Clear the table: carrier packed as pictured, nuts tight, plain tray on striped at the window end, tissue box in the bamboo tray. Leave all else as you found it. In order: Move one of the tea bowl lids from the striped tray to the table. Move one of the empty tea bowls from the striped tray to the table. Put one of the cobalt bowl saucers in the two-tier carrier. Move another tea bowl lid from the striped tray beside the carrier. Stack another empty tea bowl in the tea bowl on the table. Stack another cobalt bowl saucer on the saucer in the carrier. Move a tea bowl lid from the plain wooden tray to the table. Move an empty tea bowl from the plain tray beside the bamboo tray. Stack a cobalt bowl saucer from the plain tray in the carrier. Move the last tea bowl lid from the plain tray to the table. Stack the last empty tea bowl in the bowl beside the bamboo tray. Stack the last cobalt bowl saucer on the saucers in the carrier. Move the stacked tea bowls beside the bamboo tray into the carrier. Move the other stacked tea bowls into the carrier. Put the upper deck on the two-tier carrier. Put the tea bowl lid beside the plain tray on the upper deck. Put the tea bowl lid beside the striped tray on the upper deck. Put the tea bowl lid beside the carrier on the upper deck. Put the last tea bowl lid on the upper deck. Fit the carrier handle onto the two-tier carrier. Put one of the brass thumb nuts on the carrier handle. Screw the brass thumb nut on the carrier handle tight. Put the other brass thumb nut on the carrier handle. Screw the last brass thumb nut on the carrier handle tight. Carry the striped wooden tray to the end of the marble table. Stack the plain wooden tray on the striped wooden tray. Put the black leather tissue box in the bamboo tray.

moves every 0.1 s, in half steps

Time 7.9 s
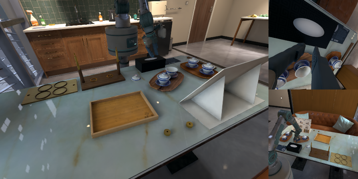C534 R541576484533593517583463542025e500439525

hold
hold
R499498503500500500500
B504494500
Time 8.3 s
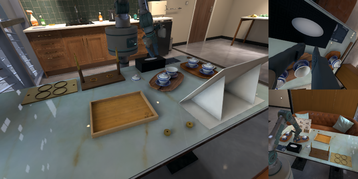C534 R541577484534592517582462542025e500439525

B510484500
B517473500
B522464500
B527456500
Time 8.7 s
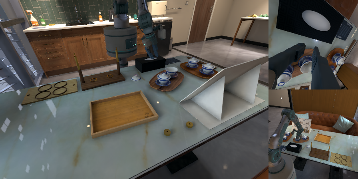C534 R538577472534593517582462542025e497439513

B531450500
B533446499
B534446499
B532448500
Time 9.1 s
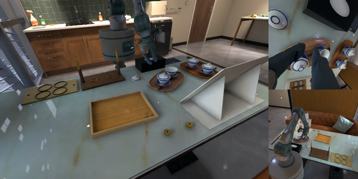C534 R532577446534592517582462542025e491439488

B529453500
R501496506 B525460500
B519469500
B512480500
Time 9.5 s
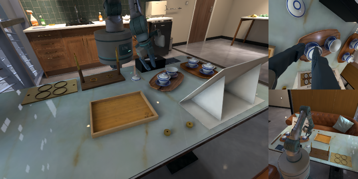C534 R527577426534592517582462542025e486439468

B506491500
hold
hold
hold
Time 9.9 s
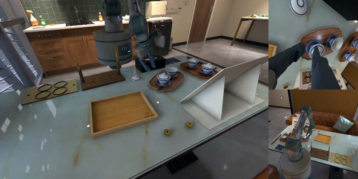C534 R527576424534593517582462542025e486439465

hold
R512502514501504497500
R530508529503508496500
R556516551502512495500
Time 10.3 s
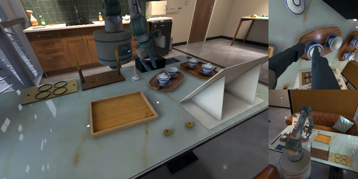C534 R530577427536592517583460539025e487439466

R575522566502516492500
R585526574503520489500
R581524572503520489500
R561518556502516492500
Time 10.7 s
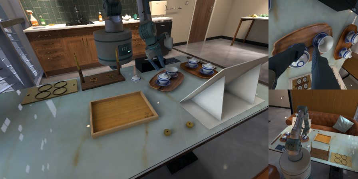C534 R547583441543589514585454527025e498440470

R539510538502510495500
R518504520502504495500
hold
hold
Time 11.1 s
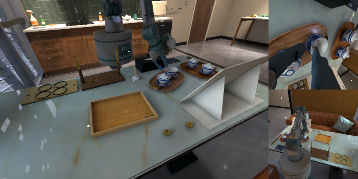C534 R552585446547588513584452523025e501442471

hold
R509512504
R517528506
R521538509
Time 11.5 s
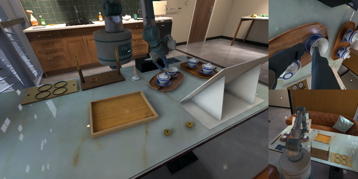C534 R554588446547587513584451523025e503444470

R518538508
R512528505
R506518503
hold
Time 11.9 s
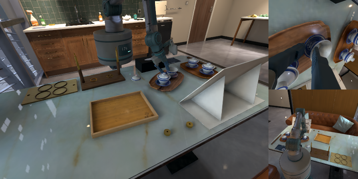C534 R557595447547587513584451523025e507450468

hold
hold
R498498501500502500475
hold
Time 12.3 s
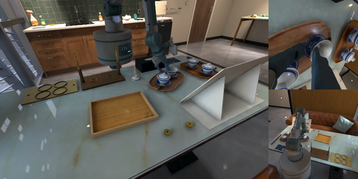C534 R557595447547587513585451522024e507450468

hold
R499498503
hold
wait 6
R498500501
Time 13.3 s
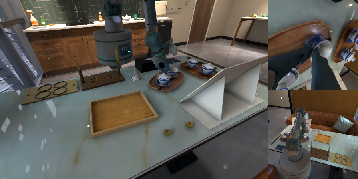C534 R557595447547587512585451522005e507450468

hold
hold
R499498503
R499496503
R499486503
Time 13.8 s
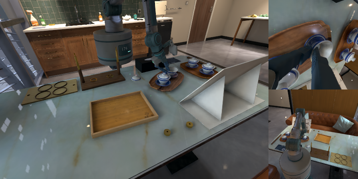C534 R557595447547587513585451522005e507450468

R497474504
R488458502
R471450502
R436460501
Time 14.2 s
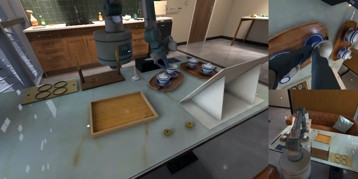C534 R554588447547587512585451522005e503444471

R402480501
R382494494
R379500487
R379504475
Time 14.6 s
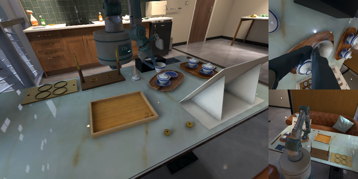C534 R531586445548587512584451522005e489439466

R382506465
R384506455
R384506448
R385508445
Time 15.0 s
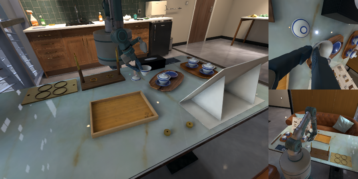C534 R506587436548587513584451522005e470441459

R386510447
R391516448
R402522451
R437536469
